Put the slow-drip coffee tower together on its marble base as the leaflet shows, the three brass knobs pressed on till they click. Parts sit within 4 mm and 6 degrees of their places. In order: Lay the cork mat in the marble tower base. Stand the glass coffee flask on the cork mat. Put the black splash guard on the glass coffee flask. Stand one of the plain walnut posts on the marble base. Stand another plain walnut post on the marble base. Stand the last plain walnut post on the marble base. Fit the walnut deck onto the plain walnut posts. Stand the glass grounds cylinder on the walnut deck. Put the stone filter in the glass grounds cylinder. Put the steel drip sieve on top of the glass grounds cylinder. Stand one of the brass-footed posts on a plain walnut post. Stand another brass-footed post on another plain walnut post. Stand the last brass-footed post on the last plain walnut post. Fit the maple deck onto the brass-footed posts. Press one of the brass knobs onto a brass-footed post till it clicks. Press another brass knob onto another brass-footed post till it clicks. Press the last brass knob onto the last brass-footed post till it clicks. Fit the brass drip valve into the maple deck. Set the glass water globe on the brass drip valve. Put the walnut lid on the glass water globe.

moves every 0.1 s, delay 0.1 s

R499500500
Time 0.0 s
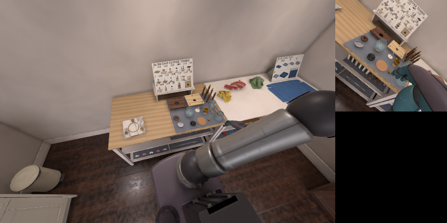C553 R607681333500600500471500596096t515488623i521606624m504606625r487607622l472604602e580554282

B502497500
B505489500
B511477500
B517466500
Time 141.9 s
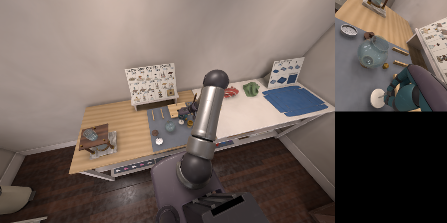C553 R532708383500600500403500525001t515535625i516559626m507544567r490541559l479541553e550576341

R472440489500496500500
R463441487500495500500
R457446484500494500500
R452451483499494500500e472464470
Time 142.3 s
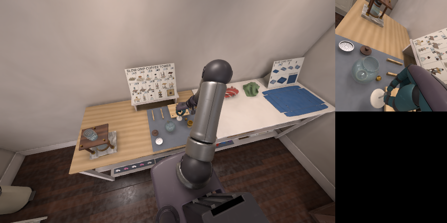C553 R523689381500600501402500521001t515535625i516559626m507544567r490541559l479541553e540560332

R448457481499493500500
R444461480500493501500
R442464480500493501500
R440467479500492500500
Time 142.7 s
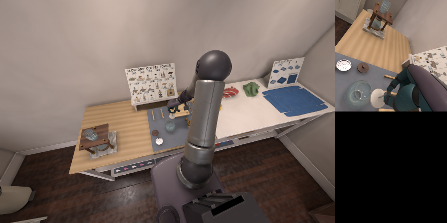C553 R505674375500600501401500513001t515535625i516559626m507544567r490541559l479541553e530551322

R439470479500492500500
R438473478500492500500
R437476478500492501500e481490482
R437478478500492501500e482492485
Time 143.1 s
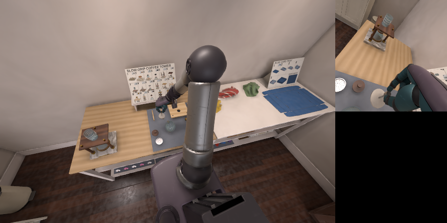C553 R485665369500600501400500504001t515535625i516559626m507544567r490541559l479541553e522545315

R437479478500492501500e482495488
R436481478500491500500e479496489
R435483477500491500500e478499492
R435484477500491500500e477501494
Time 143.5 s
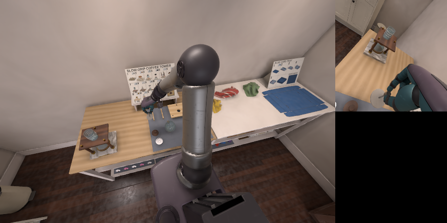C553 R463658363500600501400500494001t515535625i516559626m507544567r490541559l479541553e515544311

R435485477500492501500e477502496
R435486477500492501500e475504499
R435488477500492501500e473506500
R435489477500491500500e471509502
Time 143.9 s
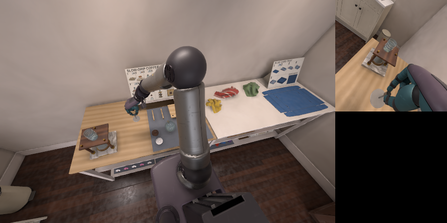C553 R440653356500600500401500485001t515535625i516559626m507544567r490541559l479541553e507545310

R435491477500491500500e469511502
R434491477501491500500e467513502
R434493477501492501500e465515502
R434494476500492501500e463518502
